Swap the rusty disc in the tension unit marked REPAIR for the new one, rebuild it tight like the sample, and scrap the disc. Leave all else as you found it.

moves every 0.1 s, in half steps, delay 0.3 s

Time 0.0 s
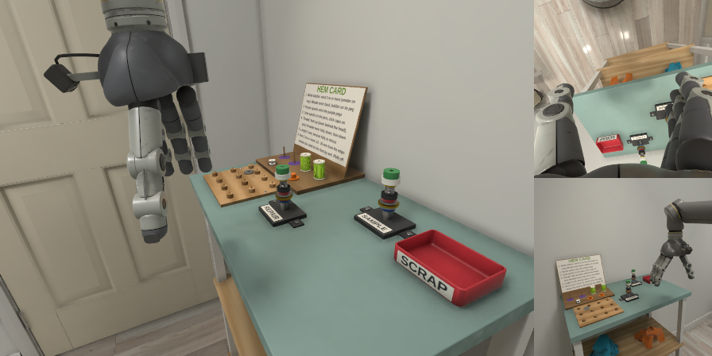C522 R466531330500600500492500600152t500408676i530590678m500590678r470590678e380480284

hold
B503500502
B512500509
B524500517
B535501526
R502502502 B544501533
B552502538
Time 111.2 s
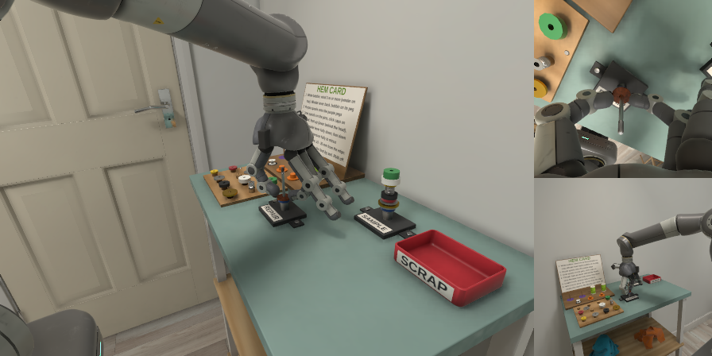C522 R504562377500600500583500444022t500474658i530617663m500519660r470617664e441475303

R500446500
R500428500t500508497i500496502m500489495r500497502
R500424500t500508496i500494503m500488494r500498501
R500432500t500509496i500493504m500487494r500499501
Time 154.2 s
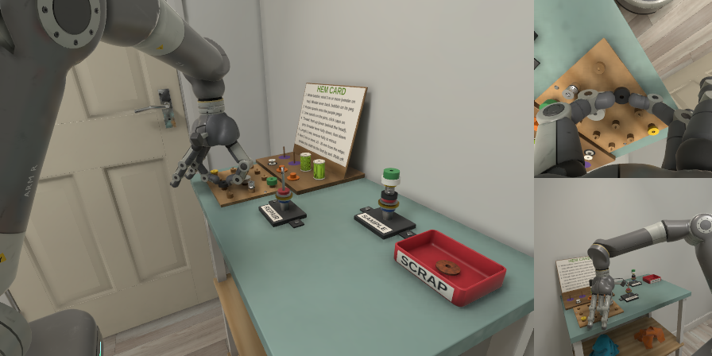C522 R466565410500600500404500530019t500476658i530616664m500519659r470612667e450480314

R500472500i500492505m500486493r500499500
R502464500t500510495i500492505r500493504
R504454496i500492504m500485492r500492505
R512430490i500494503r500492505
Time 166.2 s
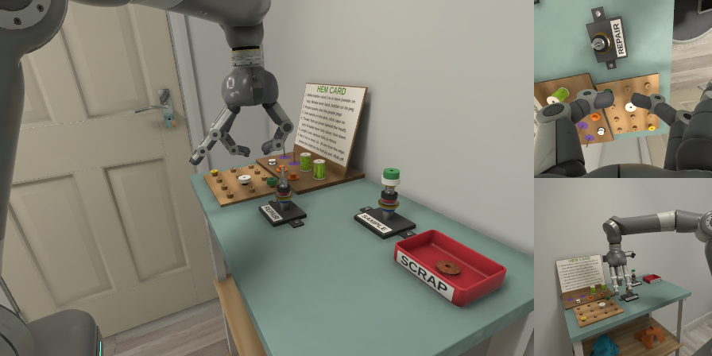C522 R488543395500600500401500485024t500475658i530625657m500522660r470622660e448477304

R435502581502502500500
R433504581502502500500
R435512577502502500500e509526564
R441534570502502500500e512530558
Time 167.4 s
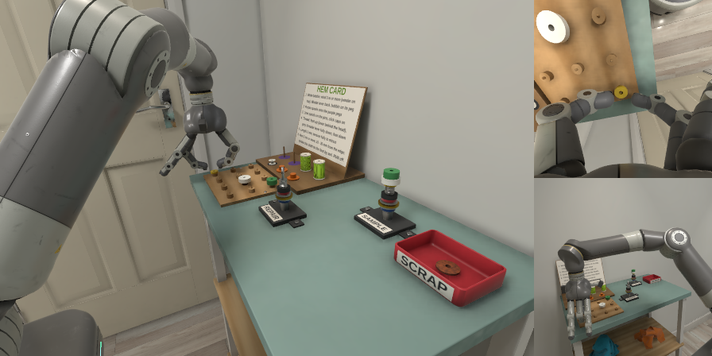C522 R456565434500600499400500490024t500475658i530625657m500522660r470622659e456491336

hold
Rt500505500m500495500r500503497
hold
Rt500505500m500495500
Rt500504500m500495500r500503497
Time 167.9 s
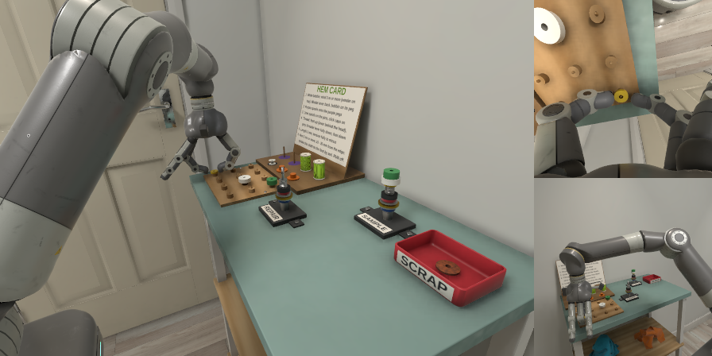C522 R456566434500600500400500490024t500475658i530625657m500522660r470622659e457492335

Rt500500499m500495500
Rt500500499m500497499
Rt500502498i500497502m500496497r500501499
R500498500t500504498i500496504m500495497r500500499
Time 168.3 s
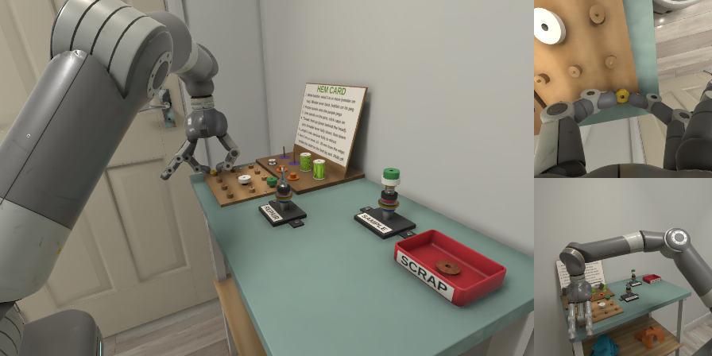C522 R456566434500600500400500490014t500480659i530625657m500517661r470621660e457492335

R500490500t500505498i500496504r500499500
R500482500i500493506m500494498r500499500
R500474498t500505497i500496504m500493497r500501499
R502464498t500506497i500497502m500492496r500502499
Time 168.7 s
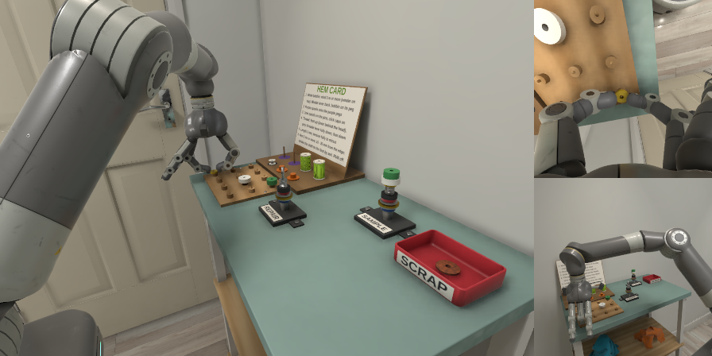C522 R456566434500600500400500490013t500479658i530622659m500515660r470618663e456491335

R504450496i500499501m500491495r500502498
R510428488t500507497i500496503m500490495r500501499
R521412475t500507496i500495504m500489494r500498501
R536416454t500508496i500497502m500488494r500494504e489478466
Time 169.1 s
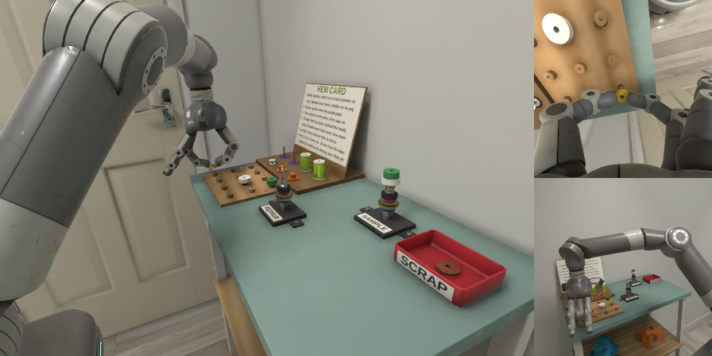C522 R456559434500600500400500490013t500479658i530616664m500516661r470614666e454490334

R552434438i500498501r500493505e494476452
R563460425t500509495m500487493r500493505e494474440
R567480417e493474434
R569492415t500510495i500503498m500485492r500497502e491478436
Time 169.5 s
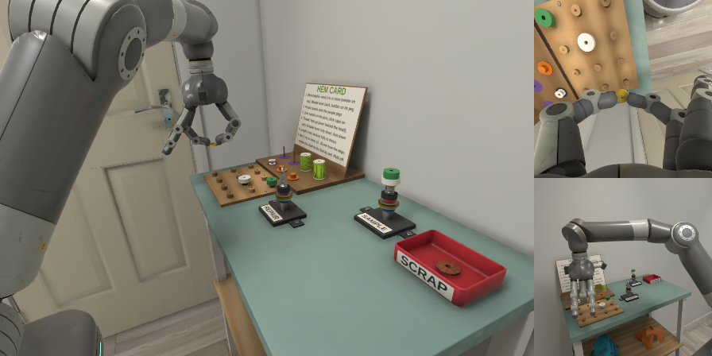C522 R462541426499600501401500490013t500479658i530611668m500516661r470611668e451484327

R569498415e488480440
R569502415i500503498r500498501e486482445
R569500415e486486451
R571500415e486488455
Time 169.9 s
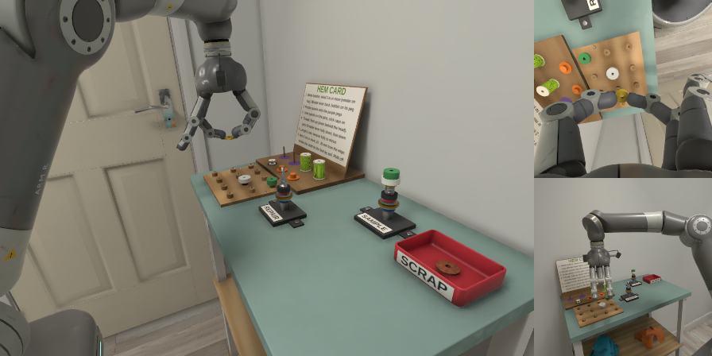C522 R475537411500600501401500490013t500480658i530606672m500516661r470606672e449480316

R569502417498500498500t500510494i500501499r500498501e488490460
R563506423
R555512432r500497501
R534526457
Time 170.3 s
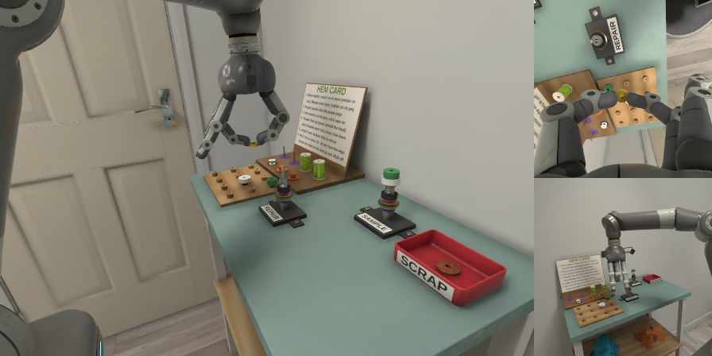C522 R493537390500600501401500490013t500480659i530606671m500516661r470604673e445476302

R513536483r500497501
R502526498r500496502
hold
Rr500496502
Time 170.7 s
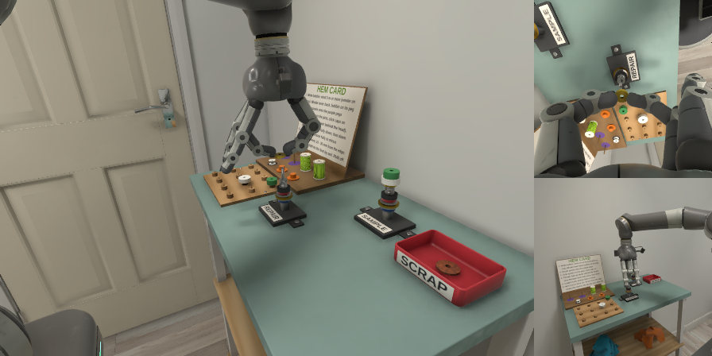C522 R502541377500600500401500490013t500480659i530603674m500516661r470600674e445476297

hold
R500500500
R500506500
R500512500
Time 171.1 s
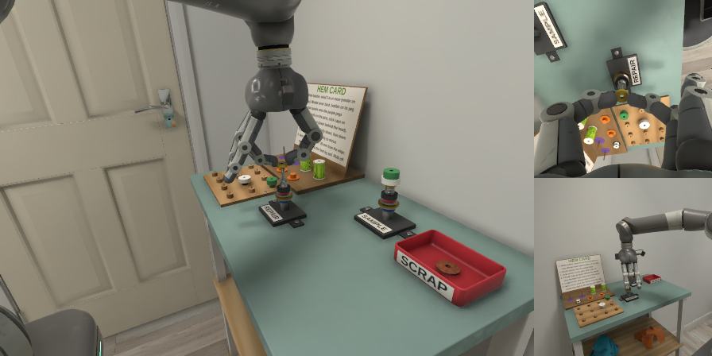C522 R503544377500600500401500490013t500480659i530603674m500516661r470595676e445476297

R502516500
R500518500
R500518500
R500516498
R500516498
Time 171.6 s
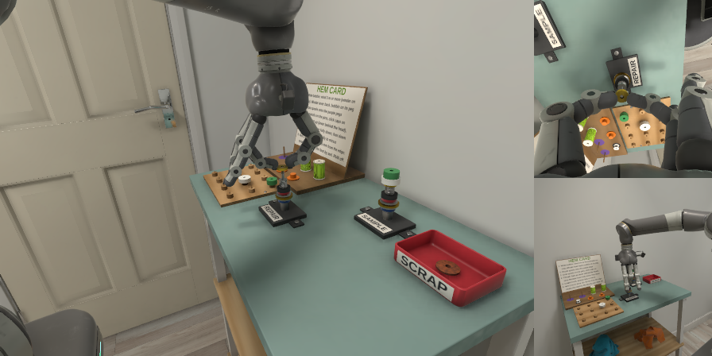C522 R503546377500600500401500490013t500480659i530603674m500516661r470595676e445476297

R500516500
hold
R500502500
R500500500
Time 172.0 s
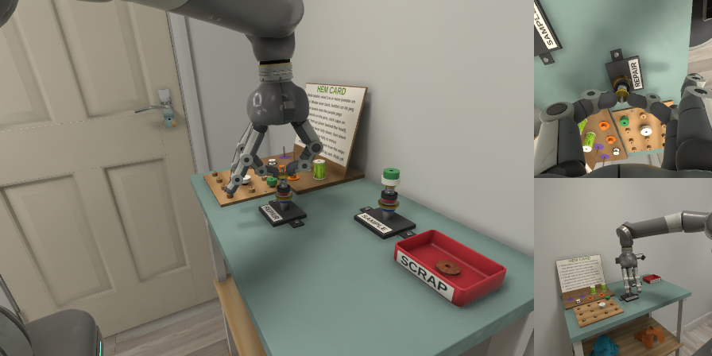C522 R503550377500600500401500490013t500480658i530602674m500516661r470595676e445476297

hold
Rt500507496i500504497m500488494
Rt500503499i500502499m500496498
Rt500499500i500501500m500501500
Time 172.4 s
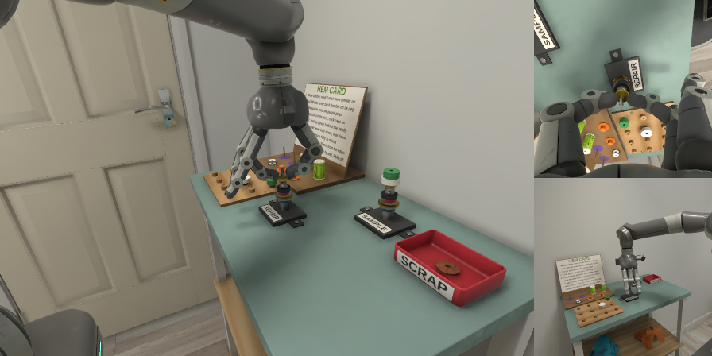C522 R503551377500600500401500490013t500480658i530602674m500516661r470595676e446476297

Rt500498500m500502500
Rt500496500m500504500
Rt500492500i500508495m500509500r500510495
Rt500492500i500513491m500510500r500517491
Rr500522486
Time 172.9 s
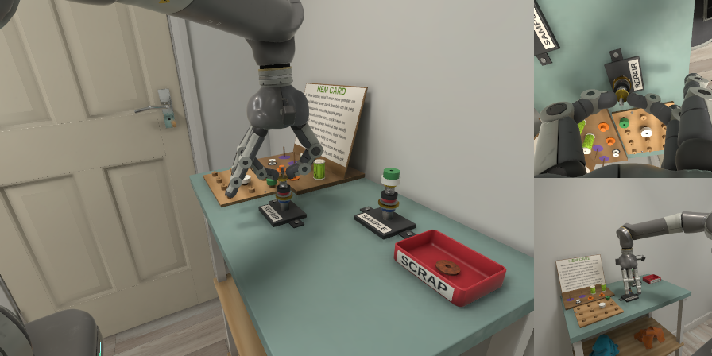C522 R503551377500600500401500490014t500479659i530602674m500516661r470595676e446476297

Rt500497499i500513490r500518487
Ri500512490
Rr500507494
Ri500505496m500500499
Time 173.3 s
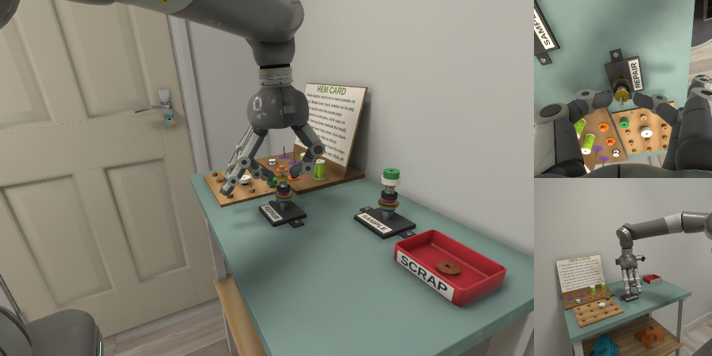C522 R503551377500600500401500490032t500471658i530611668m500527661r470614666e446476297

R500496500i500505496r500503498
R500480500
R498462504i500504496
R485462523500496500500
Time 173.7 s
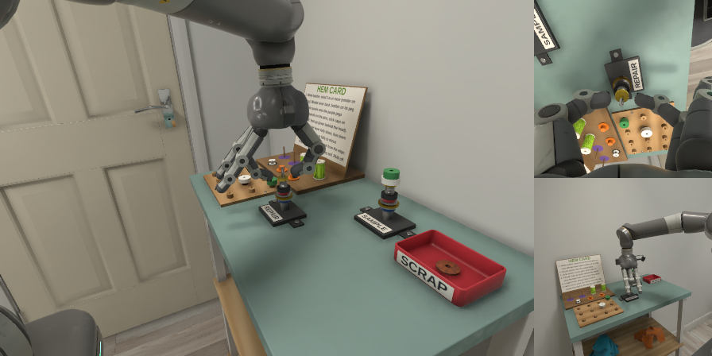C522 R503551377500600500401500490034t500470657i530619662m500527660r470623658e446476297

R472472545500492500500r500502498
R457486570500486500500
R445496586500484500500
R442502592500484500500
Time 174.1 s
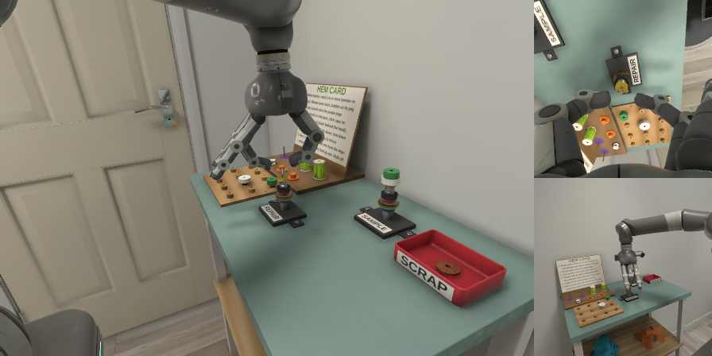C522 R501544381500600500401500488034t500470658i530624658m500527660r470623659e446476299

R444508590500484500500
R445526584500484500500e532526551
R451548576502484500500
R468572553502490500500
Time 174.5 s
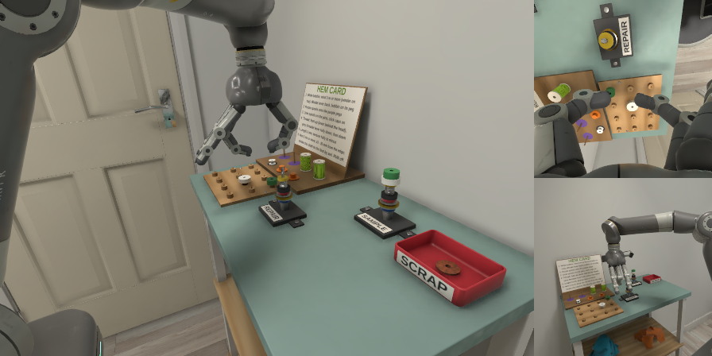C522 R489543399500600500403500476034t500470658i530624657m500527660r470623659e451480310

R481586531502494500500
R492576512
R498552500
R500524496
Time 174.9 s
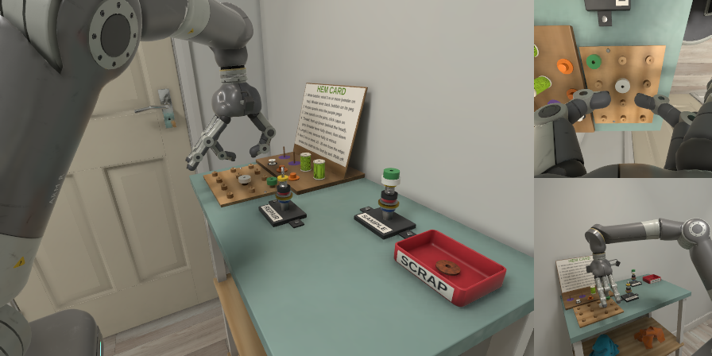C522 R480555414500600499405500467034t500470658i530624657m500527660r470623659e458485318

R502506498
hold
hold
Rt500504500m500496500r500502498
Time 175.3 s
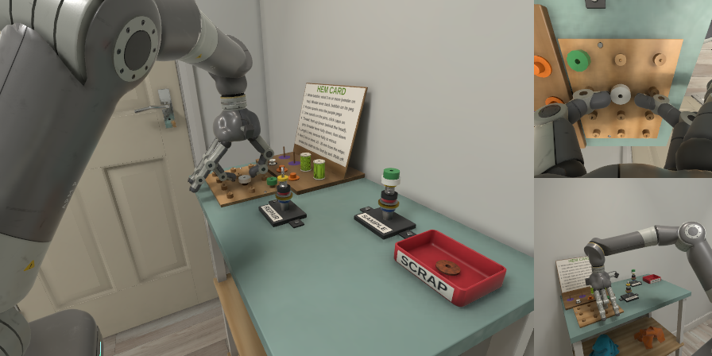C522 R479565415500600500406500466034t500470658i530624657m500527660r470623659e459486318

Rt500511500m500489500
Rt500502500i500499501m500497499r500501499
Rt500501500i500501500m500498500r500503497
Rt500500499i500499501m500496499r500502498
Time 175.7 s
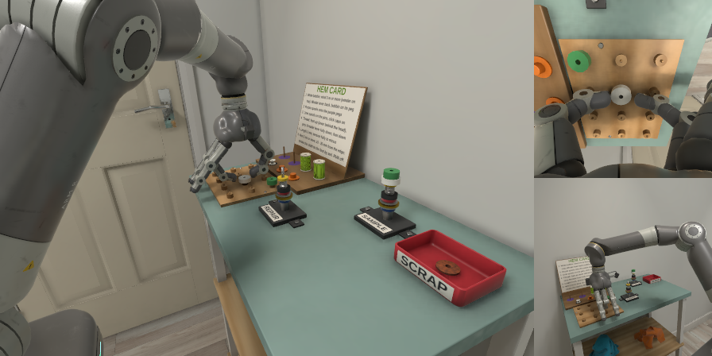C522 R479565415500600500406500467030t500472658i530624657m500525660r470622659e459486318

Rt500501498i500495504m500494498r500500499
Rt500502499r500499501
Rt500503499i500499501r500499501
Rt500504499i500501499m500495499
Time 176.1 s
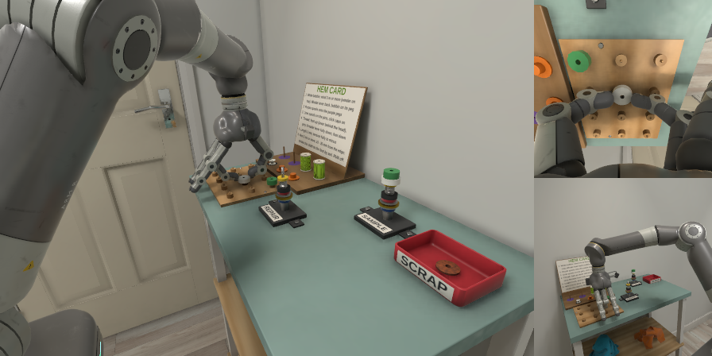C522 R479565415500600500406500467023t500474658i530623659m500521660r470621660e459486318

R500496500t500505498i500501499m500494498r500499501
R500490500m500493498r500497502
R500482500t500506498i500496503m500491497
R500474500i500494504m500490496r500497502
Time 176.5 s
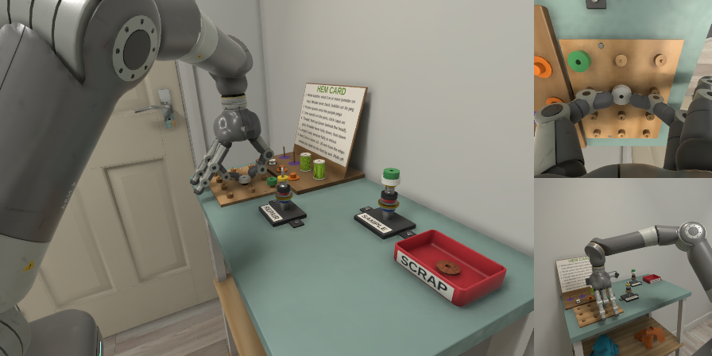C522 R479565415500600500406500467023t500474658i530617663m500520659r470619662e459486318

R500464500t500507497i500494504m500489495r500494504
R502454498t500508496i500494504m500488494r500493505
R508434490t500509496i500494504r500493505
R513414479i500494504m500487493r500494504e484488491
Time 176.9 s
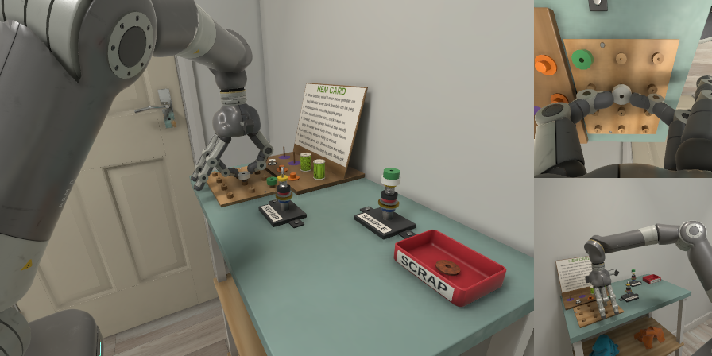C522 R479561415500600500406500466022t500474658i530614666m500520660r470615665e458486318

R524416459
R538432440t500510495i500496502m500485492r500497502
R547454426t500511495i500496502m500484492r500497502
R551476418
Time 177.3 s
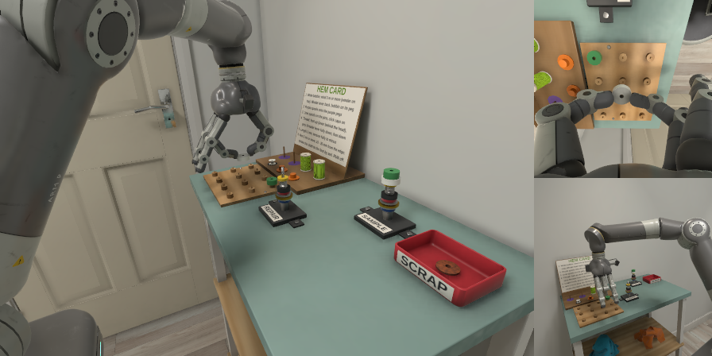C522 R481544411500600501406501466022t500474658i530606671m500520660r470607671e454482315

R549492422i500495502r500498501
R543498432e494494462
R541504436i500495502r500499500e520506453
R543512432i500496502r500498501e538516442
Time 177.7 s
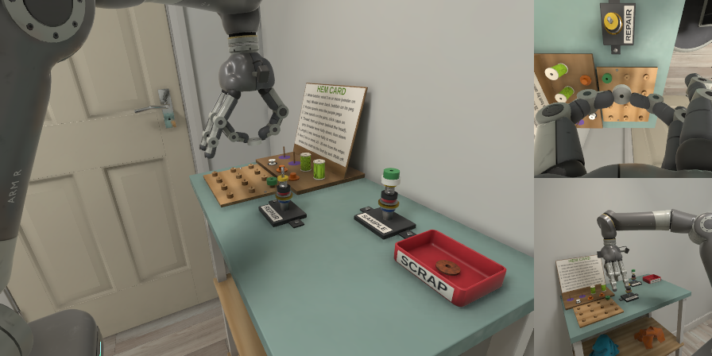C522 R492536395500600501406501466022t500475659i530602673m500520661r470604673e448478305

R538520438e538518444
R521530465r500496502e527514465
R506532490e514506487
R500518500
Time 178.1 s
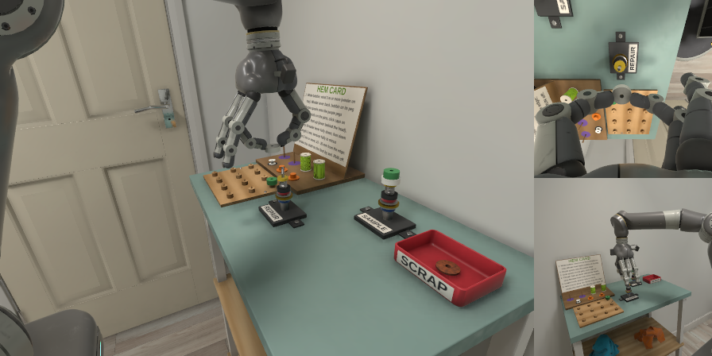C522 R501537380500600501406501466022t500475659i530596676m500520661r470602674e454480293

R500504500
hold
Rr500498500
R500502500
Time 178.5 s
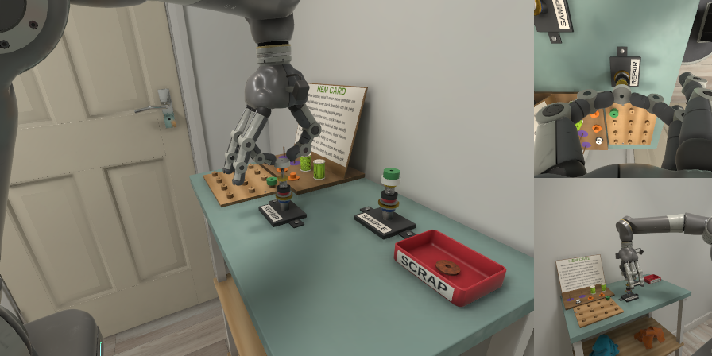C522 R503542377500600500406500466022t500475659i530594677m500520661r470598675e455481291

R500510500r500498501
R500516500
R500518500
R500518500
R500518500
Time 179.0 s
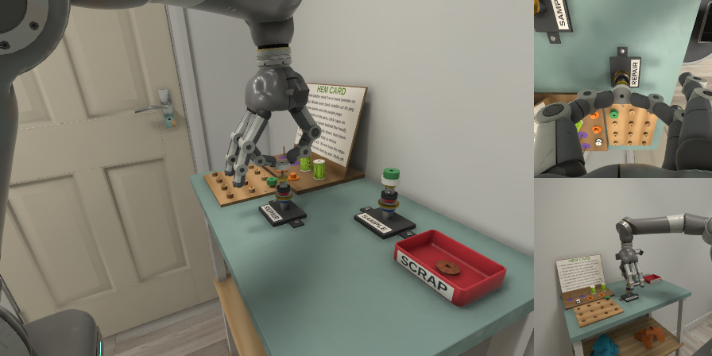C522 R503544377500600500406500467022t500475659i530594677m500520661r470596676e456481291

R500514500
hold
R500502500
hold
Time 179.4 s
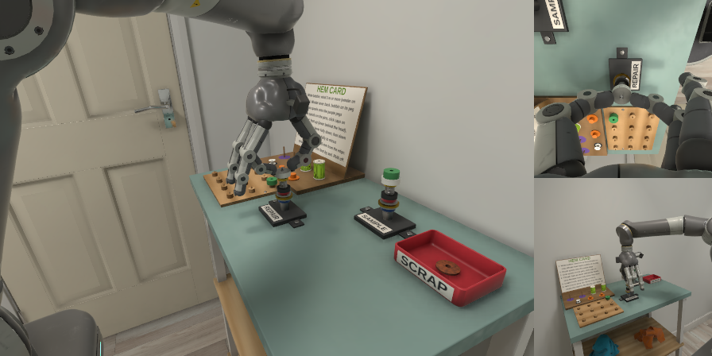C522 R503548378500600500406500467022t500475659i530594677m500520661r470595676e457482290

hold
hold
Rt500509497i500501499m500486494
Rt500497508i500508496m500498507r500507496
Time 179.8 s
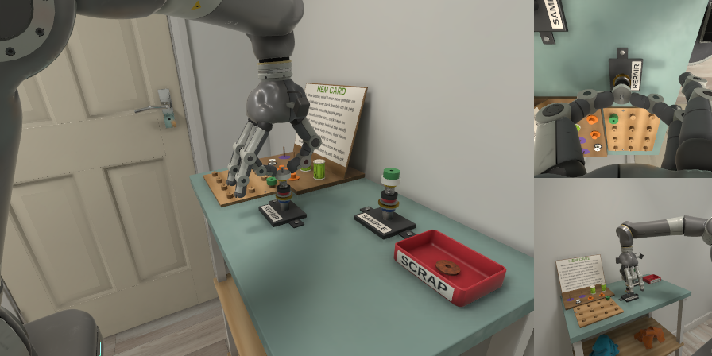C522 R503548378500600500406500467022t500475659i530594677m500520661r470595676e457482290

Rt500472520i500517491m500529520r500516491
Rt500443518i500522487m500556519r500517490
R502504500t500444510i500519487m500565508r500516489
Rt500461499i500514489m500543498r500515488
Rt500481496r500512491
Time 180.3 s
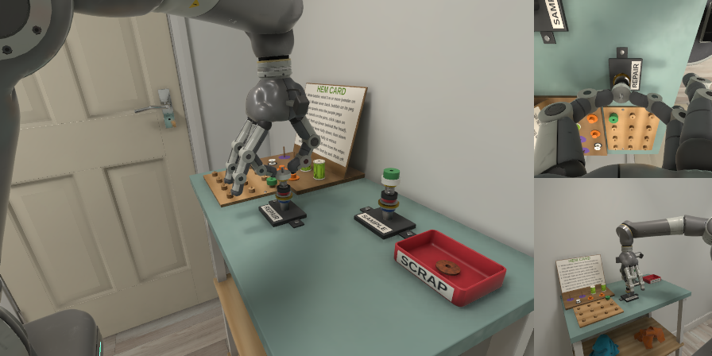C522 R503548378500600500406500467052t500460673i530606670m500535676r470606671e457482290

Rt500490497
Rt500497499i500502498
R500496500t500504499m500494499
R500488502500502500500t500510499m500489499
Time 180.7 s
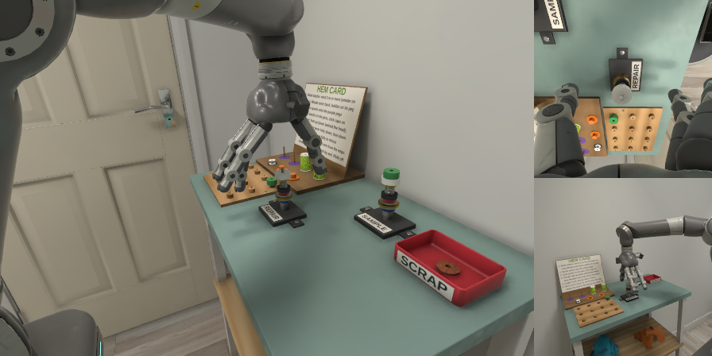C522 R503548378500600500406500467152t500412677i530623658m500589679r470624658e457482290

R500480502t500509499m500490499
R500478502500502500500t500509499m500489500
R498480506500506500500t500507499m500488500
R497484518500514500500t500507500m500488500
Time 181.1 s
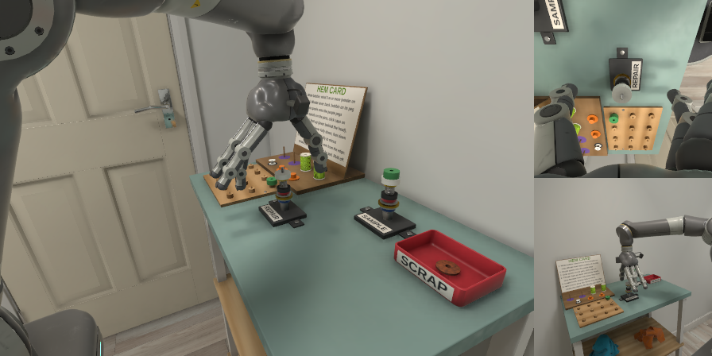C522 R503547378500600500405500467140t500417677i530625657m500581678r470625657e456481290

R495488526500522500500t500506500m500489500
R495490530500528500500t500507500m500488500
R493490534500530500500t500508500m500488500
R494494538500532500500t500508500m500488500
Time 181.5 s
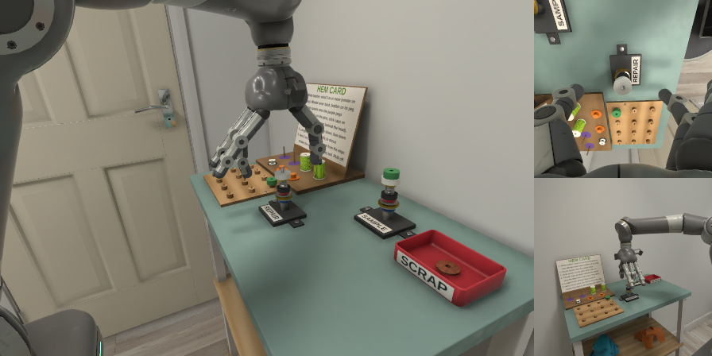C522 R502543380500600500403500475118t500426676i530625657m500567678r470625657e456481294

R494498538500534500500t500509500m500488500
R494500540500534500500t500509500m500488500
R492502542500534500500t500509500m500488500
R492508542500534500500t500510500m500488500e515512529
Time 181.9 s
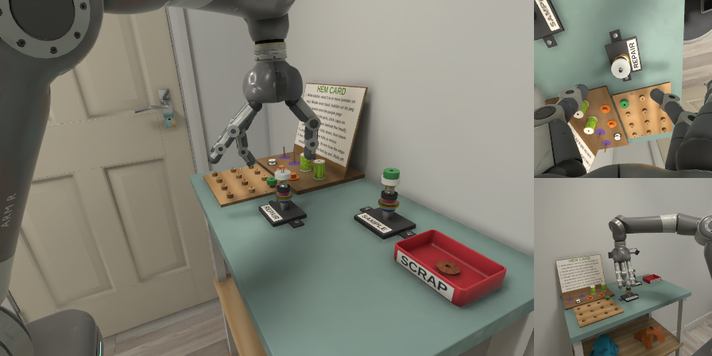C522 R501541387500600500400500495098t500433676i530625657m500554678r470625657e457482299

R494512538502534500500t500510500m500488500e515514527
R496518538502534500500t500509500m500489500e511512526
R492522538500532498500t500511500m500495500e511512526
R493528534500528498500t500512500m500496500e511512524
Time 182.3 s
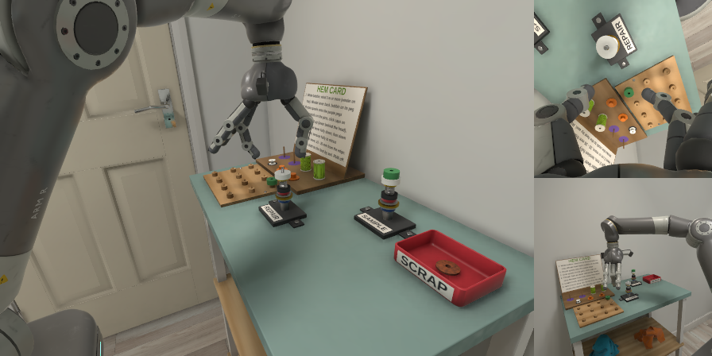C522 R499542397500600499403500525070t500444676i530625657m500538678r470625657e460485309

R497532526502522500500t500512500
R497538516502514500500t500513499
R498544510500510500500t500502499m500497499
R498544508500508500500t500505499i500497503m500491498r500498502
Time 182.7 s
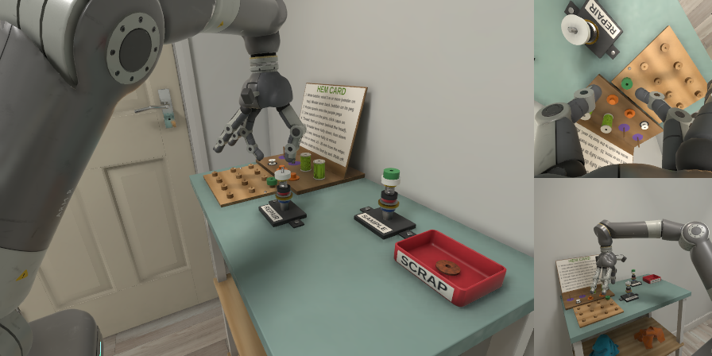C522 R498547404500600499411501546052t500455676i530625657m500530678r470625657e462487313

R498540506502504500500t500505500i500500501m500501500r500499500
R498530502t500505500m500503501
R500522500t500504500i500501499r500501499
R500520500t500503499i500499501m500494498r500502498
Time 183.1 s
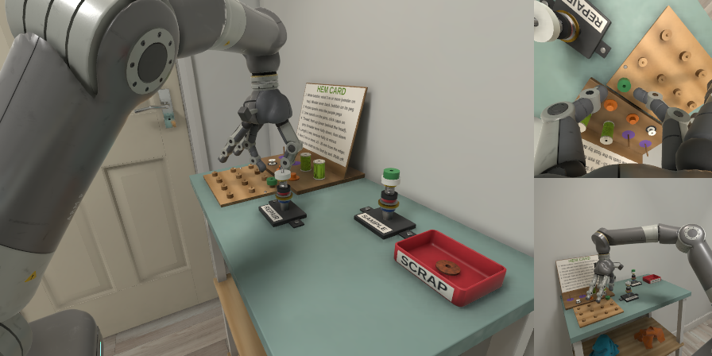C522 R497557408500600499416501554036t500464676i530624658m500524677r470624657e465489315

R500516500t500502500i500502498m500501500r500503497
Ri500502498r500505496
Rr500505496
Ri500502498
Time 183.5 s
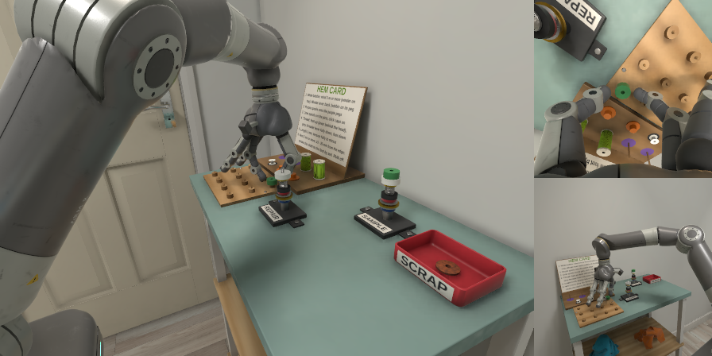C522 R497562408500600500416500554033t500469675i530623659m500525677r470620661e466490314

Ri500503497
Rt500506500i500502498m500494500
Rt500511500m500488500
Rt500511500m500488500
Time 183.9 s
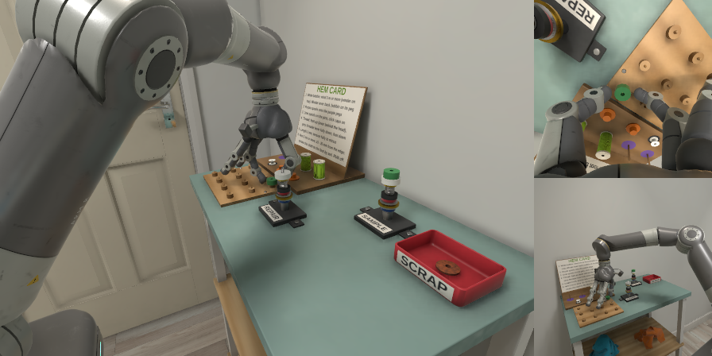C522 R497563408500600500416500554035t500470676i530622659m500528678r470624658e466490314

Rt500505500m500496500
Rt500504498i500501499m500491496r500498502
Rt500509496i500497502m500482492r500494505
R500500500t500512494i500493505m500478490r500492506
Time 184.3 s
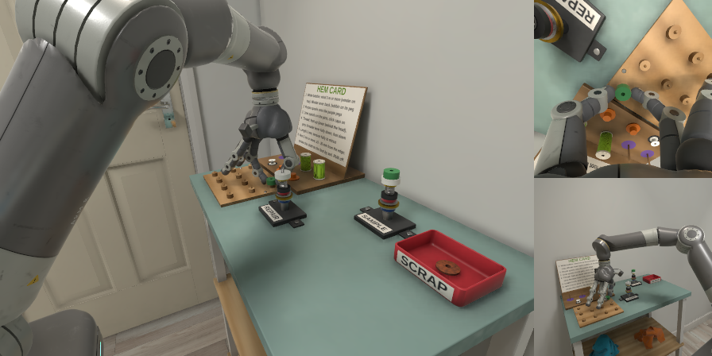C522 R497563408500600500416500554022t500476676i530622660m500522679r470624657e466490314

R500494500i500493506m500480492r500492506
R500486500t500515495i500496503m500478492r500492506
R500478500i500498501r500492505
R500470500i500498501m500478491r500492505
